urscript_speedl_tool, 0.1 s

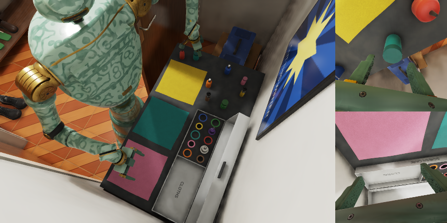R -198 1137 162, 45 88 -16, 33 1 94, 110. L 132 1213 876, 23 97 7, -27 0 96, 64. Base. Camera 1299, -4 93 36, 100 5 0

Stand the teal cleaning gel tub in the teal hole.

speedl(in_tool([0.000, 0.000, 0.000, 0.00, 0.00, 0.00]), a=5) # right
rq_move(0) # right
speedl(in_tool([0.028, -0.004, 0.052, 0.00, 0.00, 0.00]), a=5) # left
rq_move(107) # left
set_base([0.000, 0.000, 0.00])
